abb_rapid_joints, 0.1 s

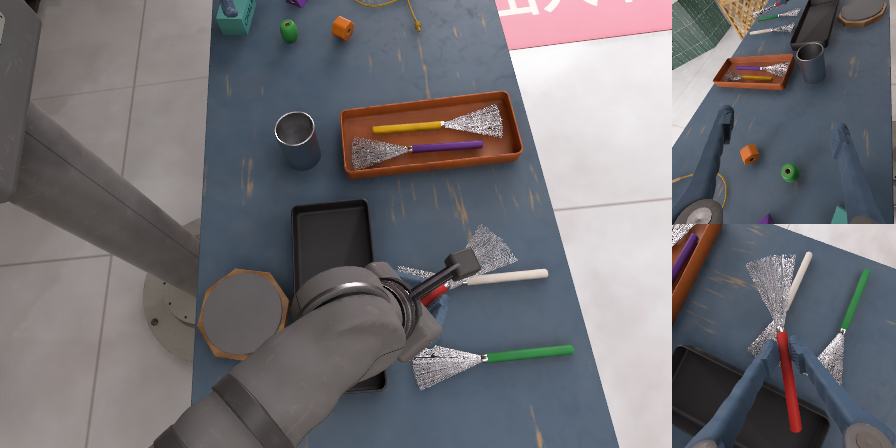R joints 92 64 -108 102 -114 54 -1, 599 -329 899, 41 22 -88, 48 -88 1, 13. L joints -13 71 2 130 113 -52 124, 423 228 965, 38 -74 -56, -89 -13 -44, 124. Camera 518 -441 1484, -5 38 -93, 98 -14 -11
T_ROB_R: MoveAbsJ [92.1,64.2,-108.3,102.4,-113.8,54.2,-1.4], vmax, fine, tool0;
T_ROB_R: g_MoveTo 12.6;
T_ROB_L: MoveAbsJ [-12.7,71.0,2.2,130.0,113.4,-52.1,123.7], vmax, fine, tool0;
T_ROB_L: g_MoveTo 124.0;

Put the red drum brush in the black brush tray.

T_ROB_R: MoveAbsJ [92.4,66.7,-108.5,103.1,-104.6,54.2,-19.8], vmax, fine, tool0;
T_ROB_R: g_MoveTo 0.4;
T_ROB_L: MoveAbsJ [-12.6,71.0,2.2,130.0,113.4,-52.1,123.8], vmax, fine, tool0;
